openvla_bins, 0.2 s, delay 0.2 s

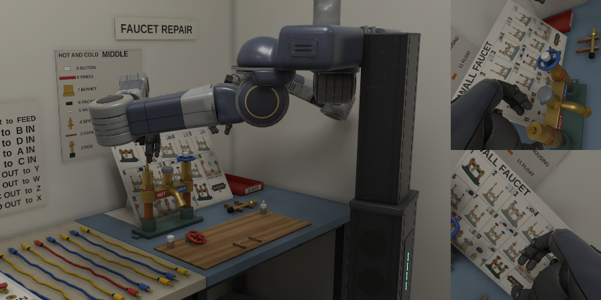R -15 -65 1731, 0 98 20, -83 -11 54, 30, tips 15 24 124, 24 69 126, 6 69 125, -10 40 66, -21 39 60. L -209 16 1514, 1 98 21, -5 21 -98, 48, tips 15 -16 125, 24 -78 125, 6 -78 126, -10 -40 66, -21 -39 59. Base. Camera 1380, 0 -98 -20

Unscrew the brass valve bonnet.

128 128 128 128 128 128 80 128 128 128 128 128 128 128 128 128 128 128 128 128 128 128 127 143 132 129 132 130 126 128 128 128 128 128 128 128 128 128 128 128 128 128 128 128 128 128 128
